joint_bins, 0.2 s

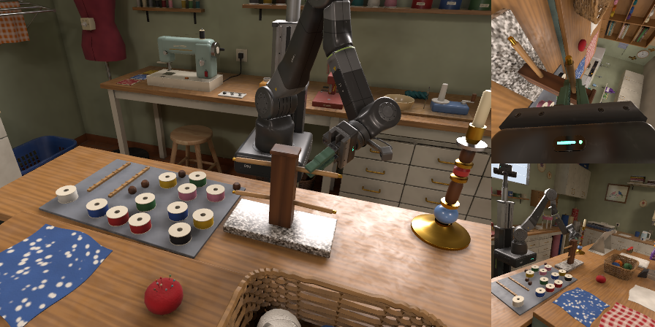R joints -48 38 104 -75 71 -149, 533 196 191, 69 -60 -41, 50 -2 87, 10. Torso joints 406. Base. Camera 1212 254 570, -84 -27 -48, -31 95 0

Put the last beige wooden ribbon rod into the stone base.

128 128 128 128 128 128 56 128 128 128 128
